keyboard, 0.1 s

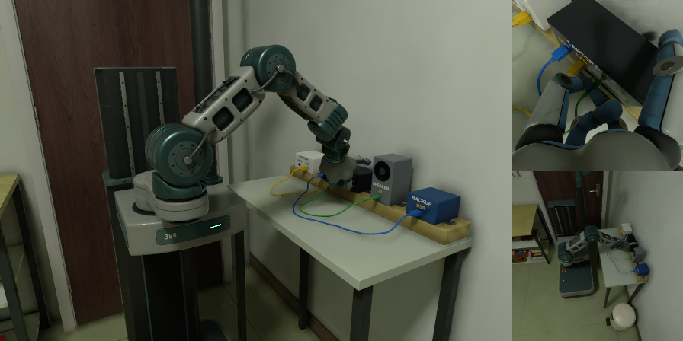R 272 362 1066, 26 74 62, 52 44 -74, 2, tips 0 -25 159, 118 0 143, 0 -5 147, 24 0 98. Base. Camera 421, 0 28 96, 100 1 0

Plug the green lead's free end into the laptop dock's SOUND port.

> d2 w1 x2
